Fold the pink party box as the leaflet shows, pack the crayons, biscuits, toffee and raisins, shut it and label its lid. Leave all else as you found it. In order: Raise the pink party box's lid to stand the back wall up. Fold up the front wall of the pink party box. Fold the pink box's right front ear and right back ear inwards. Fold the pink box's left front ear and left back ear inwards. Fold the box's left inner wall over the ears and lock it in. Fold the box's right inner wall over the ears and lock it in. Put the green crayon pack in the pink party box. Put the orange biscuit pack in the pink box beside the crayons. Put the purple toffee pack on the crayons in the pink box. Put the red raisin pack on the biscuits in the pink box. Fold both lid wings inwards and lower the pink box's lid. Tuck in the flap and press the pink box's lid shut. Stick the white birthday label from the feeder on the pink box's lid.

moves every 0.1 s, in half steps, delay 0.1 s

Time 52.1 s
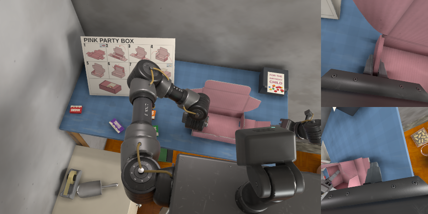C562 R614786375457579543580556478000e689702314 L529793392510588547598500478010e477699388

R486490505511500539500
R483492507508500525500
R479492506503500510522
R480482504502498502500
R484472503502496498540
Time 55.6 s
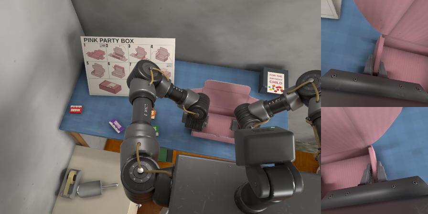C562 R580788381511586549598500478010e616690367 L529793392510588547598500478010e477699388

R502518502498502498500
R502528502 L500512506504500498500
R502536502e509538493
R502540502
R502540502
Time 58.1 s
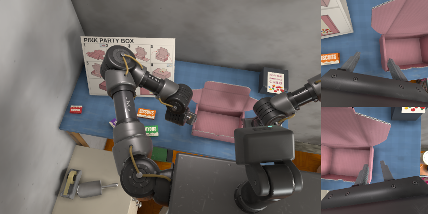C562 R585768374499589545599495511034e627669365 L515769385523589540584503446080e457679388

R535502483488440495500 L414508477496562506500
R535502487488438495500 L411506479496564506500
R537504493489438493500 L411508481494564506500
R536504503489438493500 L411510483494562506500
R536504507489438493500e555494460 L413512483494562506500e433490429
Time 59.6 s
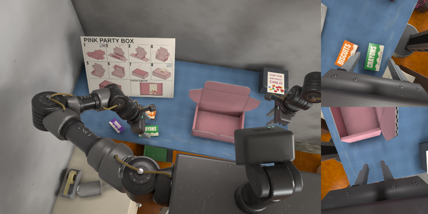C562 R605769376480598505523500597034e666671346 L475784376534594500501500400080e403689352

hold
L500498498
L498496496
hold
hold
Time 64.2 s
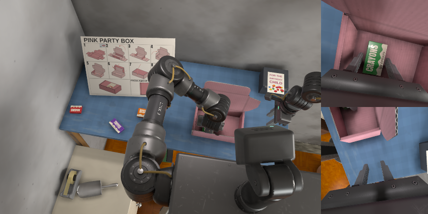C562 R605769376480598505523500597034e666671346 L544792382508594533597500477065e496694388

L498500498
hold
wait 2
L500454500
L498412500500502500500
L484394499502510500500e489394507
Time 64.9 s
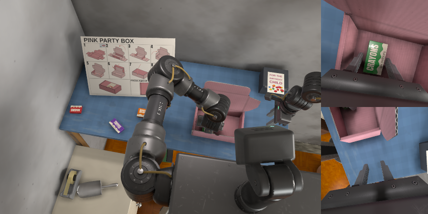C562 R605770376480598505523500597034e666671346 L544790382508594533597500477065e495692388

L462406497504520500509e463398505
L430434499504538500500e405434509
L404464502504554500500e341478506
L391484513502562502500e298504490
L388504519500564504500e290524470
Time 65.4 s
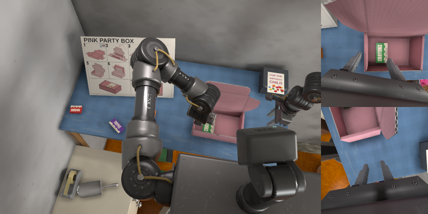C562 R606769376479598505523500597034e666670346 L532769382516593533588501453074e477673390

L393512530498564506500
L399520534495564508500
L401528538491564509500
L401532540491564509500
Re500502500 L399530530493564508500e431500455
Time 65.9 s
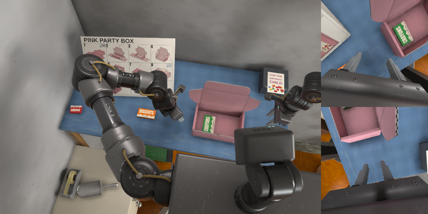C562 R605769376480598505523500597034e666671346 L504773389525595517550502413074e431679378

L398524520498564506500
L398516516500564506500
L404514517502562504500
L424526518500550504500
L448538520498536506500
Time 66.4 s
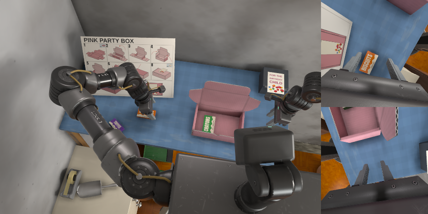C562 R605769376480598505523500597034e666671346 L478779395525597500495501400074e417679368

L477530514498520504500
L494512506
L500500500502500502500
hold
hold
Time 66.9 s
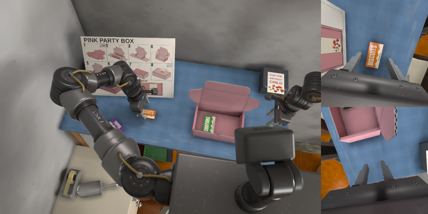C562 R605770376480598505523500597034e666671346 L471784398522597495479500402074e418680369

L500522500
L500542500500498500500
L500548498
L500536500500498500464
L500520500
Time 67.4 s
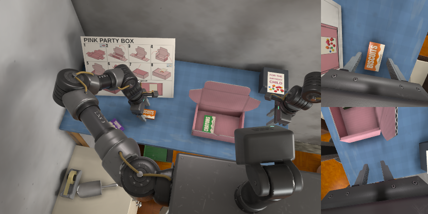C562 R605769376480598505523500597034e666671346 L471791398522598495480500402074e419684370

hold
hold
hold
hold
L502492500
L506462498500498500504
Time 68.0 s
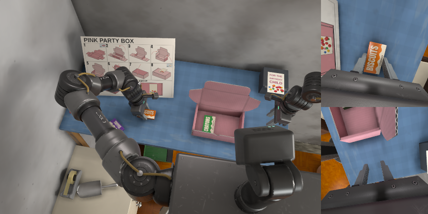C562 R605769376480598505523500597034e666671346 L471793398522598495480500402045e420686370

L516430495
L551420486500502500500
L586430477
L615448471498504500500
L625466470
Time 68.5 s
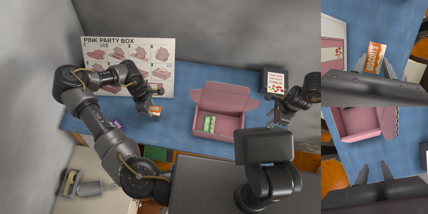C562 R605769376480598505523500597034e666671346 L481779396522598496480500402045e421678371

L629476466500504500500e590486553
L629478466
L627482468
L629488470
L628494474
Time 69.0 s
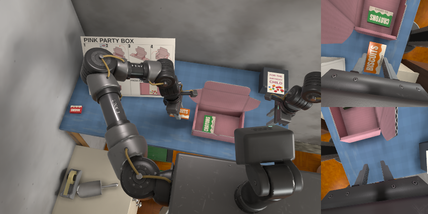C562 R605769376480598505523500597034e666671346 L513772388521598495478500403045e445676384

L628498476e626504526
L630498474e629502518
L630502474e628506510
L624518476
L606544478
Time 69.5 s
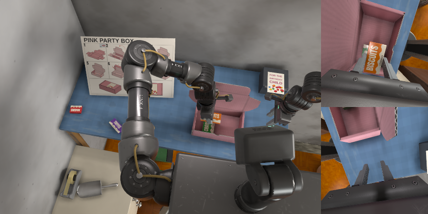C562 R605769376480598505523500597034e666671346 L547771381521598495478500403045e477677390

L569570487
L531590494
L504582498500500498500
L496562500500500498513
L496532502
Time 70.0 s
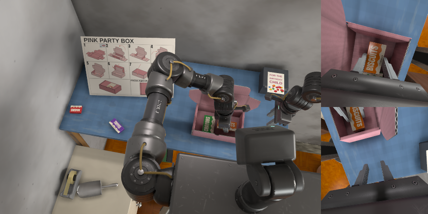C562 R605770376480598505523500597034e666671346 L563788378521598495478500403045e495691388

L498512500
hold
hold
hold
hold
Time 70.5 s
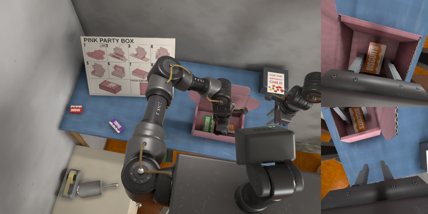C562 R605769376480598505523500597034e666671346 L563792378522597495478500403058e495694388

hold
L500454500
L494412502
L467398509
L433416513
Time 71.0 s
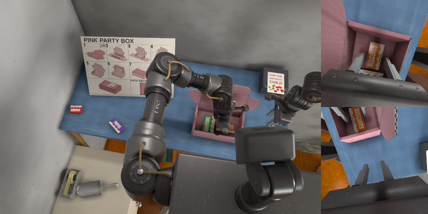C562 R605770376480598505523500597034e666671346 L563784378522597495478500403058e493688389

L400446520e401446506
L382476523
L374494522
L376498520500498500540
L374500516500488500540
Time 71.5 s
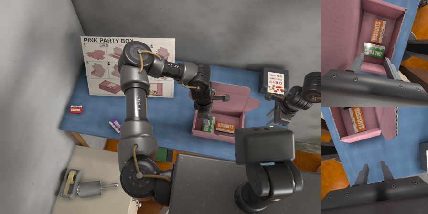C562 R605769376480598505523500597034e666671346 L538772383522597495478500403058e468677390

L375500508500476498540
L375500502500468496529
L374502500500464496500e366502439
L372502498500462496500e371500428
L374500498500462496500e374500416
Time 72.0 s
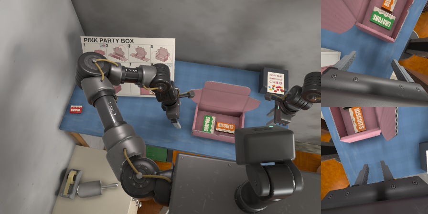C562 R605769376480598505523500597034e666671346 L506772385525597501499501400103e433677379

L376502498502462496500
L376502498502462496500
L374502496500462496500
L374502498500462496500
L374502498502462496500
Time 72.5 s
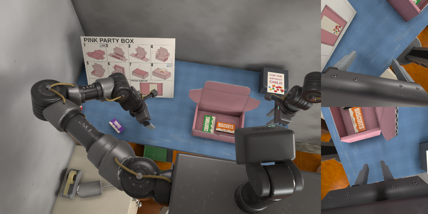C562 R605769376480598505523500597034e666671346 L473772384528596511533501406103e403679354

L374504498502462496500
L378512498500462496500
L388528499500464496500
L424550500500476496500
L462564499
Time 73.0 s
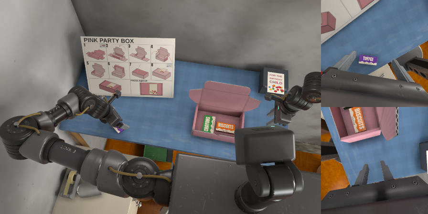C562 R605769376480598505523500597034e666671346 L441775384526594521562500422103e388683326

L490546501
L498518500502500502500
hold
hold
hold
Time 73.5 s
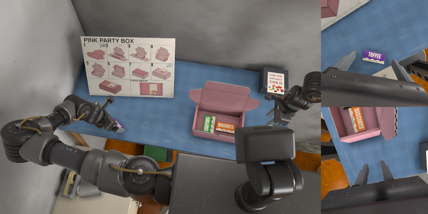C562 R605770376480598505523500597034e666671346 L436784384526594522566500424103e388684326

hold
L502500502
L502500502
hold
hold
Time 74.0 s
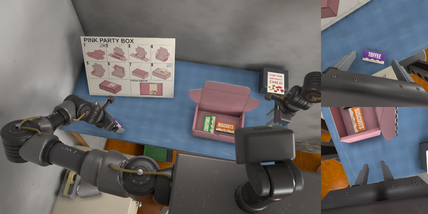C562 R605769376480598505523500597034e666671346 L436784384526594523566500425103e388684326

L502520500
L502540498
L502546498
L502536498500502500465
L502520498
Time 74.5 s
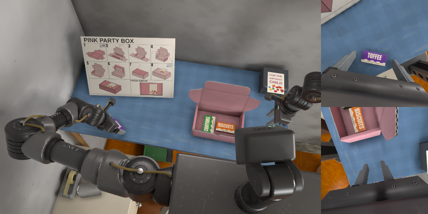C562 R605769376480598505523500597034e666671346 L437790384525594522566500425103e390686329

hold
hold
hold
hold
L500494502
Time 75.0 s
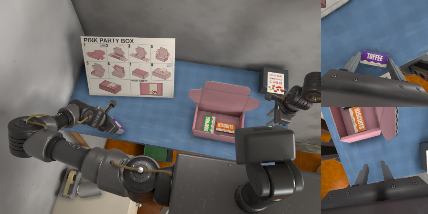C562 R605769376480598505523500597034e666671346 L437793384526594522565500424075e390687330

L506464500500500500493
L518432501500502500504
L552424502500516500500
L590438503498534500500
L618460507498544500500
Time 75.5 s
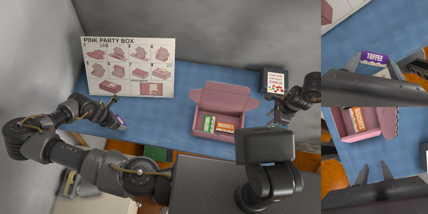C562 R605769376480598505523500597034e666671346 L444781384527594521559501420075e389684328

L628476510500546500500
L630486506500546500500e556492603
L628486504500546500500
L630484506500546500500
L628484504498544498500
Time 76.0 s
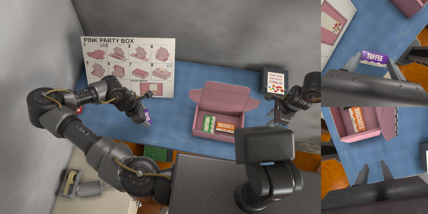C562 R605769376480598505523500597034e666671346 L476775386533594508522500402075e402683352

L628486506498544498500
Re500500500 L628486506500544500500e607488591
L628486502500542500500e616488585
L629488498500536500500e619490574
L629492490500522500500
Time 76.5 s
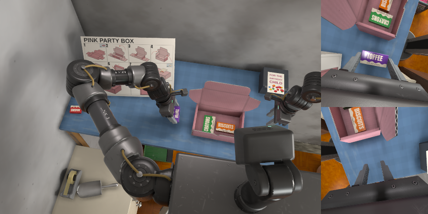C562 R605770376480598505523500597034e666671346 L509772387533594494483499401075e428681376

L626496484
L622510479
L614526481
L581556486
L543578493
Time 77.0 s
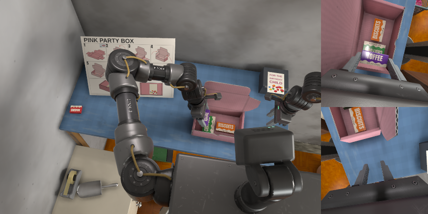C562 R605769376480598505523500597034e666671346 L541775383533594492477499403075e459684388

L512576497e520550498
L498558500502500498513
L496530502502500498500
hold
hold
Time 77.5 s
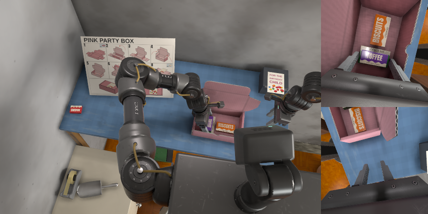C562 R605769376480598505523500597034e666671346 L544789382533594492477500403088e466695388

hold
L500500500
hold
hold
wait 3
L500498498
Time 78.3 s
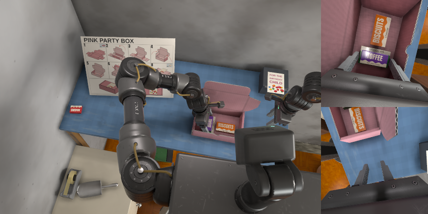C562 R605769376480598505523500597034e666671346 L544789382533594492477500403088e466696388

hold
hold
hold
L496454500
L488412501
L451408508
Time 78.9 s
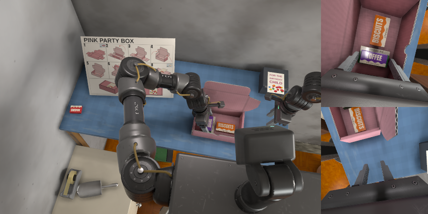C562 R605770376480598505523500597034e666671346 L544786382533594492477500403088e465693388

L413436513500498500488
L388468517500484500500
L382488519500468500500
L384498517502450500500e385492453
L390500515504440498500
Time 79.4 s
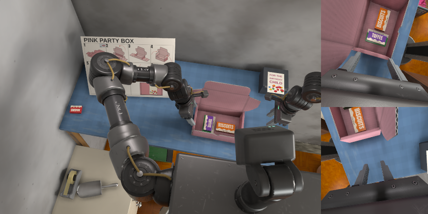C562 R605769376480598505523500597034e666671346 L523772386534594497488501401076e442683383

L393502514504434498500
L390502515504432500500
L390502515504432500500
L390502516504434498500
L392502516504434498500e431496436
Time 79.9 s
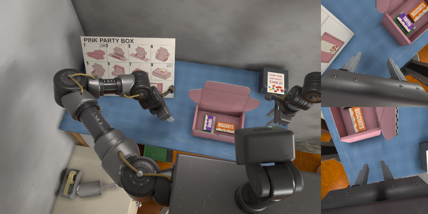C562 R605769376480598505523500597034e666671346 L494772390530593520545504411076e417683368

L392500516504434500500
L392500518504434500500
L390500517504432500500
L392500518506432500500
L392502516506434500500
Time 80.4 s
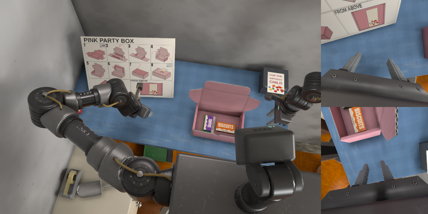C562 R605769376480598505523500597034e666671346 L466772394514592537588506452076e402683351

L392502516504434500500
L390500515504434500500e482492471
L392500518506434500500e484492479
L394500516504434498500e487496481
L390502515504432498500e491496487
